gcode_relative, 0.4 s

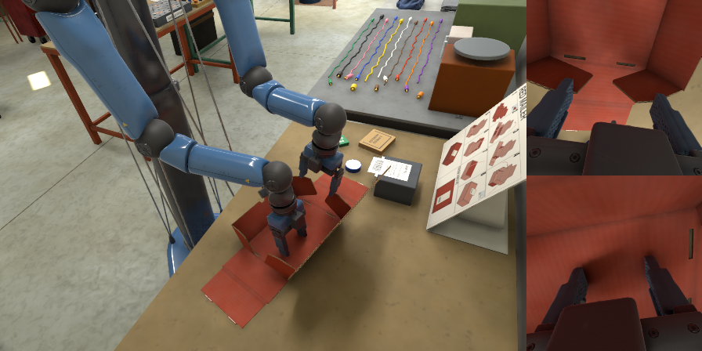R 498 -33 17, 18 1 -98, 4 -100 0, 70. L 462 127 103, -13 0 -99, -99 -2 13, 93. Base. Camera 860 -445 763, -55 50 -67, 73 68 -9

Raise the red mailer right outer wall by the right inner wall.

T1 G91 G1 X-10.2 Y-6.2 Z51.1 A0.3 B1.3 C0.4 S49.6
T2 G91 G1 X6.3 Y-3.3 Z-6.6 A0.1 B-6.4 C-0.3 S94.0
